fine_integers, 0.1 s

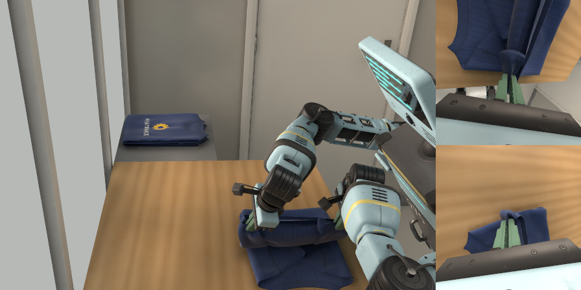R 588 -13 132, 24 -41 -88, -1 -90 43, 4. L 350 -8 134, 3 -42 -91, 0 -91 42, 7. Base. Camera 776 979 874, -8 -89 -45, -100 8 3
58815,-1290,13232,26833,656,3336,397,34967,-823,13450,27081,72,466,670,0,0,0

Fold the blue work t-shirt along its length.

58768,-1201,12931,26799,685,3232,219,34997,-684,13249,27079,65,453,747,0,14,0
